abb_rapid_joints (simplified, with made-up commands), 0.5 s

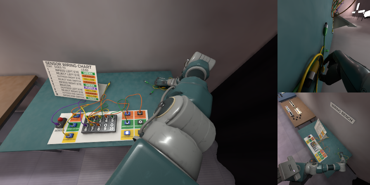R joints 26 81 -108 59 77 56 -34, 316 -664 12, 57 -53 -63, 72 69 7, 18, tips 13 24 124, 15 70 125, 6 44 74, -10 40 66, -21 39 59. Torso joints 855. Base. Head -53 55. Camera 95 -64 706, 35 -45 -82, -80 -61 0
MoveAbsJ [26.5,80.8,-108.2,58.9,77.3,55.6,-33.6], v10, fine, tool0;
g_MoveTo 17.7;
Set_thumb [12.9,24.3,123.9];
Set_index [15.3,70.0,125.2];
Set_middle [6.4,43.9,74.5];
Set_ring [-9.9,40.4,65.8];
Set_little [-21.4,38.8,59.4];
Set_torso [855.1];
Set_base [0.0,0.0,0.0];
Set_head [-52.7,54.8];

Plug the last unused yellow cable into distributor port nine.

MoveAbsJ [26.5,80.7,-108.2,58.8,77.2,55.7,-33.4], v10, fine, tool0;
g_MoveTo 8.9;
Set_thumb [15.0,31.2,124.6];
Set_index [15.4,64.5,125.2];
Set_middle [6.3,43.8,74.5];
Set_ring [-9.9,40.6,66.2];
Set_little [-20.7,39.6,58.6];
Set_base [0.0,0.1,0.0];
Set_head [-52.7,54.7];
